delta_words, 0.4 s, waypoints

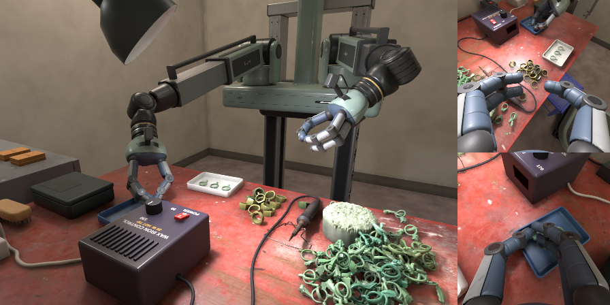R -166 267 526, 22 67 -71, -91 -13 -40, 0, tips 0 -9 145, 12 5 146, -12 8 148. L 156 163 565, -78 61 -11, -13 0 99, 30, tips 0 24 130, 12 -23 131, -12 -23 130. Camera 1048, 0 31 95, 100 2 0

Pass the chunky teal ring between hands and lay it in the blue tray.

R right 0 open 14t500494501i500510501m500508500 L right 0 close 1t500500500i500500500m500500500
